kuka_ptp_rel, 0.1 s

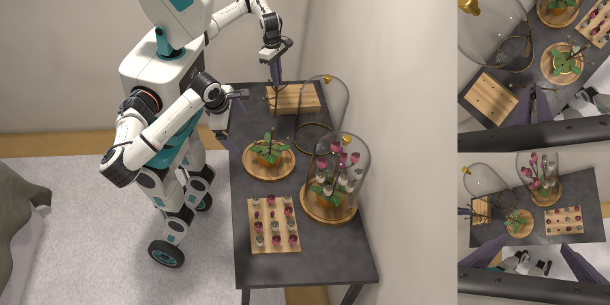R joints 125 63 -86 114 -58 89 -129, 385 -191 446, 21 37 -90, 18 -92 -34, 128. L joints 100 67 -80 127 96 -94 43, 394 255 300, 21 -7 -98, -31 -95 0, 11. Torso joints 389. Base. Camera 677 -1008 1336, -24 61 -75, 93 36 -1

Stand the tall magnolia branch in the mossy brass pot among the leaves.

L: PTP_REL {A1 0.57, A2 -4.82, A3 -0.38, A4 -1.99, A5 0.83, A6 0.59, A7 -2.68}
L: GRIP(8.1)
